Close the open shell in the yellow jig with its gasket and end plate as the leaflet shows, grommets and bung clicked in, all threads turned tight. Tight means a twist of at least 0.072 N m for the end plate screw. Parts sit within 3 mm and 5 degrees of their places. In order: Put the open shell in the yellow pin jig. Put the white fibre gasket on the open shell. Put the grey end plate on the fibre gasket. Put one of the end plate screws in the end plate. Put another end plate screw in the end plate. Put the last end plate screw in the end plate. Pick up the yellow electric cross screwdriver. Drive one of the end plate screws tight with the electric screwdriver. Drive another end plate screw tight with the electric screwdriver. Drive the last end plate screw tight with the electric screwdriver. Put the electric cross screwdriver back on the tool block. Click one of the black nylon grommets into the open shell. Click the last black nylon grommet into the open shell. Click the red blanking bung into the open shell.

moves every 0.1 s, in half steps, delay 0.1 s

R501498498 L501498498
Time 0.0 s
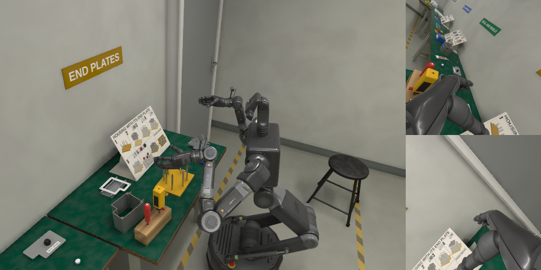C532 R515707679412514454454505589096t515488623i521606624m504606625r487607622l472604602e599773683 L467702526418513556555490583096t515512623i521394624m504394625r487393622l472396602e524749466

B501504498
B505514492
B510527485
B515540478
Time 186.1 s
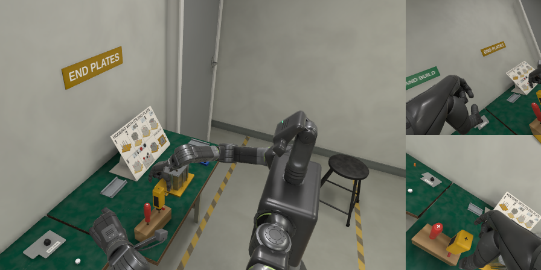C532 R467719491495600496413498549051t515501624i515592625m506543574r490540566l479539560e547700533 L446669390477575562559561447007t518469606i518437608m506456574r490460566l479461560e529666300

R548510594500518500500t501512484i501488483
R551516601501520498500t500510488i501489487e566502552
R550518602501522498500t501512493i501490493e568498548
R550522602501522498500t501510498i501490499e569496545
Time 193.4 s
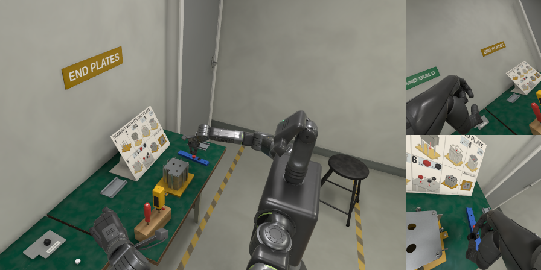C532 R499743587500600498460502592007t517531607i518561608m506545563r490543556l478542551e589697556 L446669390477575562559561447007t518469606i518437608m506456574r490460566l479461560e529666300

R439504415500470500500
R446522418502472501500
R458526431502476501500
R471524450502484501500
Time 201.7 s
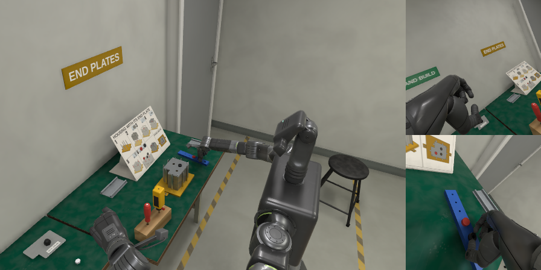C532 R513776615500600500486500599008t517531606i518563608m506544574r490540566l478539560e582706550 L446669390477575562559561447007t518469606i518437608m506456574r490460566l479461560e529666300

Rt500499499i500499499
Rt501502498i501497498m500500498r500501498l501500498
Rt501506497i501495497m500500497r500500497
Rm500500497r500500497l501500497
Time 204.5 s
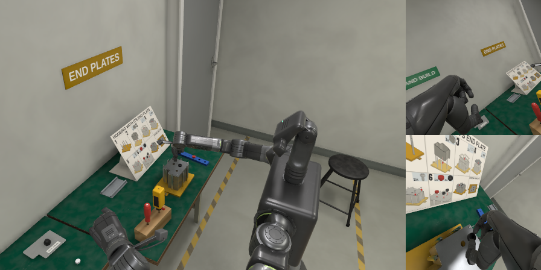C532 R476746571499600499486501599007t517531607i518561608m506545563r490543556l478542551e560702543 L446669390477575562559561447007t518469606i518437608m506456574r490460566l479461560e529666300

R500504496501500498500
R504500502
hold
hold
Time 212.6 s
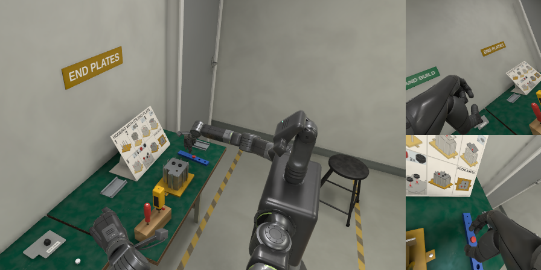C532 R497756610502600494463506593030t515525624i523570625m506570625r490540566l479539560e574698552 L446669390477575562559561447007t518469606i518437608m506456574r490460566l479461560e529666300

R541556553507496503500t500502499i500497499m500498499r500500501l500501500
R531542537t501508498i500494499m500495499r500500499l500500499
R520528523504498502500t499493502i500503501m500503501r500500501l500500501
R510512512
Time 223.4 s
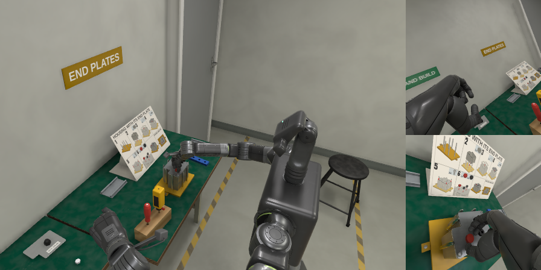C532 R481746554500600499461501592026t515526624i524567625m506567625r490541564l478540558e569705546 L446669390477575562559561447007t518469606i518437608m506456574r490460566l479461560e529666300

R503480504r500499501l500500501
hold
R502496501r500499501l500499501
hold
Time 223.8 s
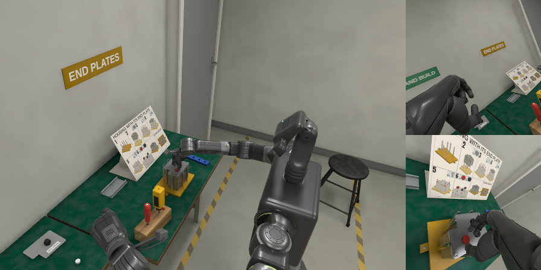C532 R482743554500600499461501592026t515526624i524567625m506567625r490540566l478539560e569704546 L446669390477575562559561447007t518469606i518437608m506456574r490460566l479461560e529666300

hold
Rt504502501i500504501m500501500
Rt528515498i501523500m500512503r500499505l501500501
R502498501t547533485i502548492m500535504r498509535l500500514
Rt545550468i502558480m499565491r494551554l493523540
Rt519557458i501546477m498565478r493595530l481565536
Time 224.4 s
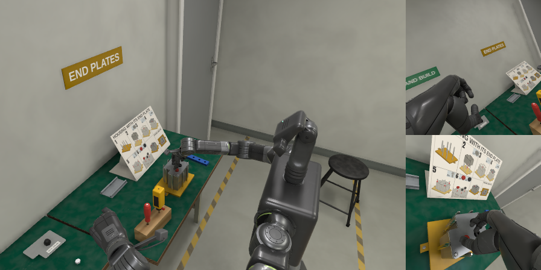C532 R482743554500600499461501592033t544541622i525593625m507583629r490539578l479538564e569704546 L446669390477575562559561447007t518469606i518437608m506456574r490460566l479461560e529666300

Rt494546464i500527480r495587498l479577510
Rt486525481l487557485
Rt491507497i499501499m499503498l498522486
Rt498493506i493478518m499479513r500494504l501505496
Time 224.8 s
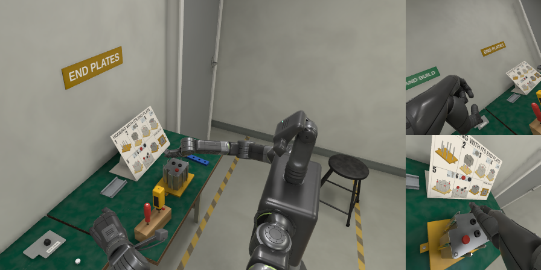C532 R482743554500600499461501592028t559602575i526641599m505648608r483637605l458618590e569704546 L446669390477575562559561447007t518469606i518437608m506456574r490460566l479461560e529666300

Rt494478512i491446529m499432516r502454517l502484510
Rt483465510i492421521m501405482r505414496l510441512
Rt471457500i498432506m503426455r506418458l517423482
Rt473464495i501461497m502468457r505454451l514444459
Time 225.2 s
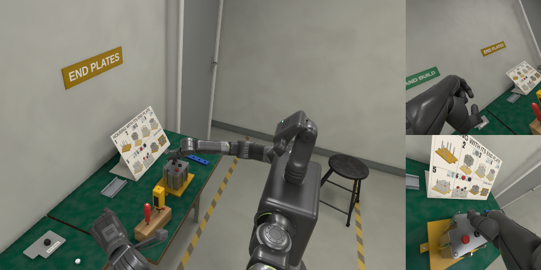C532 R482743554500600499461501592000t545575588i516574629m505559609r486565612l466576604e569704546 L446669390477575562559561447007t518469606i518437608m506456574r490460566l479461560e529666300

Rt482480494r502489471l510481464
Rt491490498m500498493l503498484
Rt496498497i500497499m500500496r500500495l501500495
R502502501t499499499i500497499m500500497r500501495
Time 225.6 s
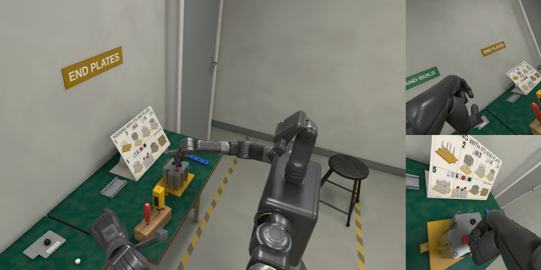C532 R482743554500600499461501592000t523546583i517551625m506543577r490539571l478539562e569704546 L446669390477575562559561447007t518469606i518437608m506456574r490460566l479461560e529666300

R502510501t499499498
R502516501t499499498
R502518501
R502516501
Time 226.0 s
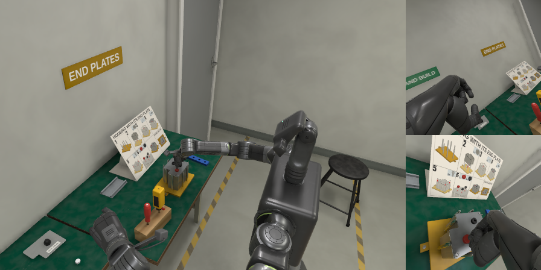C532 R482745554500600499461501592000t522544581i517548625m506544575r490540566l478539560e569705546 L446669390477575562559561447007t518469606i518437608m506456574r490460566l479461560e529666300

R502518501
R503520499
R503524499
R504526497
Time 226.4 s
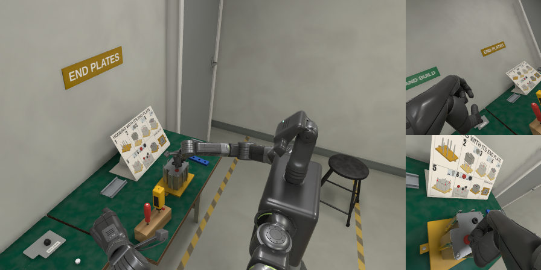C532 R481746554499600500461500592000t521544581i518546624m506544575r490540566l478539560e570706546 L446669390477575562559561447007t518469606i518437608m506456574r490460566l479461560e529666300

R504526497
hold
Ri499504501
hold
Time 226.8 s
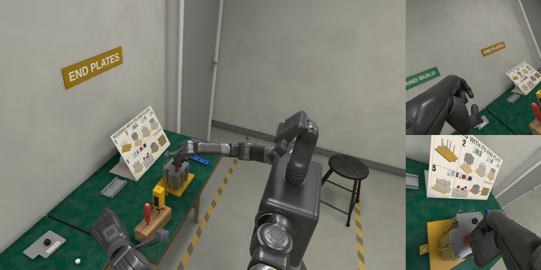C532 R481747555498600500461499592000t521544581i518545623m506544575r490540566l478539560e570706546 L446669390477575562559561447007t518469606i518437608m506456574r490460566l479461560e529666300

R504524495i499503501
R504512495i499504502
R504496495
R503478499
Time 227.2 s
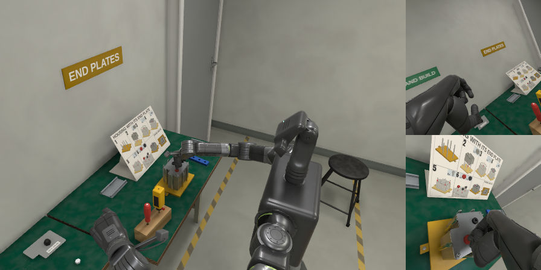C532 R482746554500600499461500592000t521544581i517548624m506543575r490540566l478539560e570706546 L446669390477575562559561447007t518469606i518437608m506456574r490460566l479461560e529666300

R502458501500498500500i499504501
R507442499507490503500i500501500e509476518
R516434494513482506500e524472525
R524432492518476509500
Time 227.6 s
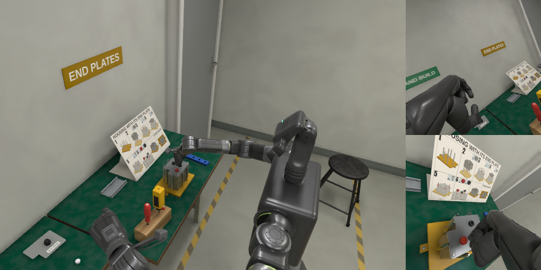C532 R482738554498600502457497590000t521544580i517547624m506544575r490540566l478539560e570704547 L446669390477575562559561447007t518469606i518437608m506456574r490460566l479461560e529666300

R528430489519472511500i500502501
R532432489519470511500i500502501
R535434488518472513500
R538438485517472515500
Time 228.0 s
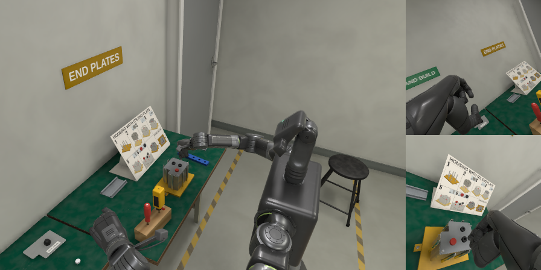C532 R487724552489598514441482579000t521544580i518548624m506544575r490540566l478539560e578698553 L446669390477575562559561447007t518469606i518437608m506456574r490460566l479461560e529666300

R541444484515472514500
R540458486513478511500
R532472489509484509500
R519488494
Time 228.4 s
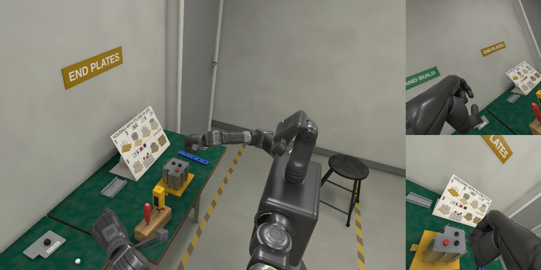C532 R495714549476595522431467564000t521544580i518548625m506544575r490540566l478539560e593693558 L446669390477575562559561447007t518469606i518437608m506456574r490460566l479461560e529666300

R507496499501496503500
hold
hold
hold
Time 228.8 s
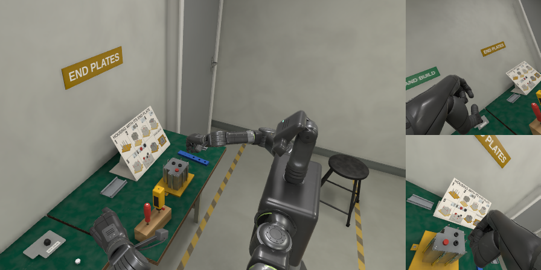C532 R496713548475594522430466563000t521544580i518548625m506544575r490540566l478539560e595692558 L446669390477575562559561447007t518469606i518437608m506456574r490460566l479461560e529666300

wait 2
Rt499500508i499509502m500500504r500500501
Rt498492529i499528504m499501520r500498513l500498505
Rt495468542i501544502m498522541r499507537l500500526
Rt495450532i503544499m498555543r497544552l497525546
Rt497456513i504535495m499553527r498561540l493555539
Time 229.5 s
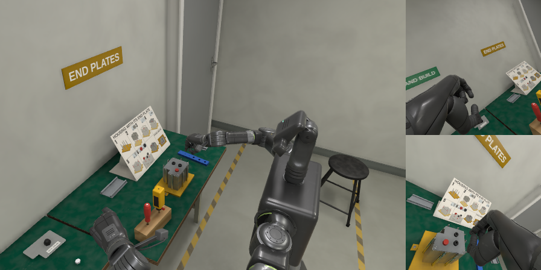C532 R496713548475594522430466563009t519535611i517571629m505547599r490538584l479536569e595692558 L446669390477575562559561447007t518469606i518437608m506456574r490460566l479461560e529666300

Rt499473500m500537508r499550515l494563513
Rm500517500r500526500l498536497
Rr500512498l500516494
Rl501506497
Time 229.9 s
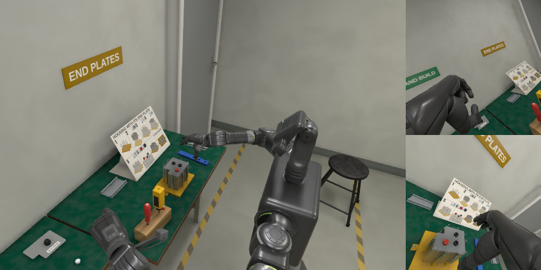C532 R496713548475594522430466563096t515489623i521604625m504603626r488600623l471599605e595692558 L446669390477575562559561447007t518469606i518437608m506456574r490460566l479461560e529666300

Rl500504498
hold
hold
hold
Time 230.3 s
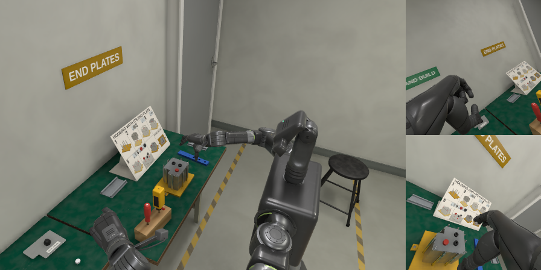C532 R496713548475594522430466563096t516488623i521604625m504607625r488606622l472604602e595692558 L446669390477575562559561447007t518469606i518437608m506456574r490460566l479461560e529666300

hold
hold
hold
hold
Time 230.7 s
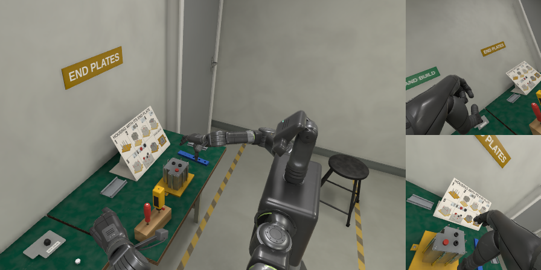C532 R496713548475594522430466563096t516488623i521604625m504607625r488606622l472604602e595692558 L446669390477575562559561447007t518469606i518437608m506456574r490460566l479461560e529666300

hold
hold
hold
hold
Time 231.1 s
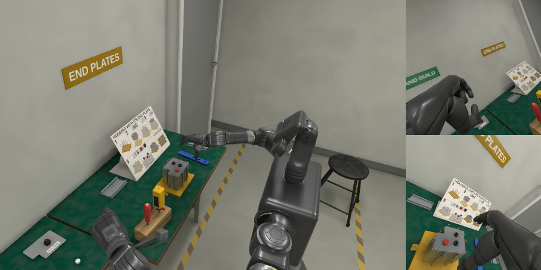C532 R496713548475594522430466563096t516488623i521604625m504607625r488606622l472604602e595692558 L446669390477575562559561447007t518469606i518437608m506456574r490460566l479461560e529666300

done
